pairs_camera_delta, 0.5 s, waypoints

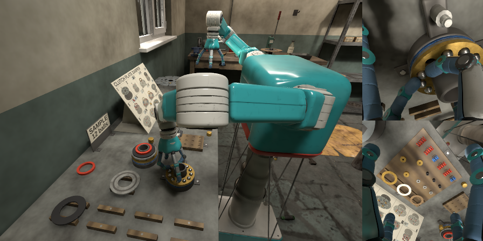R 162 -319 964, -1 86 51, -12 51 -85, 126, tips 0 -72 123, 71 0 123, 0 71 123, -71 0 123. L -32 177 645, 9 96 26, 94 -17 30, 13, tips 0 14 110, 87 0 116, 0 -13 110, -79 0 120. Camera 1366, 1 -86 -51

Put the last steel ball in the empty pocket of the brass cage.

R: position x=+0 y=+0 z=+0 index index_x=+0 index_y=+0 index_z=+0 middle middle_x=+0 middle_y=+0 middle_z=+0 ring ring_x=+0 ring_y=+0 ring_z=+0 | L: position x=+3 y=-37 z=+15 rotation rx=+3.0 ry=+0.8 rz=+1.6 grip=+4 thumb thumb_x=+0 thumb_y=+2 thumb_z=+1 index index_x=+8 index_y=+0 index_z=-7 middle middle_x=+0 middle_y=-3 middle_z=+1 ring ring_x=-11 ring_y=+0 ring_z=-7
